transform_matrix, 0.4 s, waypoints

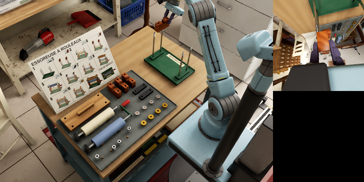R 606 -210 263, 2 50 -87, -100 3 -1, 25. Base. Camera -168 756 1168, 45 -43 -78, -69 -72 0
matrix: -0.023 -1.000 0.020 0.606 -0.868 0.030 0.496 -0.210 -0.496 -0.006 -0.868 0.263; gripper: 0.025
base: 0.000 0.000 0.000

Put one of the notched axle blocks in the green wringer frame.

matrix: -0.012 -1.000 0.020 0.620 -0.865 0.021 0.501 -0.199 -0.502 -0.011 -0.865 0.128; gripper: 0.000
